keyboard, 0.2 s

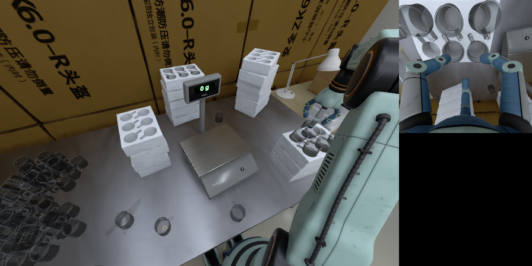R 491 427 472, 0 100 -1, -98 0 21, 62, tips 0 -39 146, 34 19 146, -34 20 147. Base. Head -22 47. Camera 1505, 0 73 68, 100 0 0

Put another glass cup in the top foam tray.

B 0 22 0.0
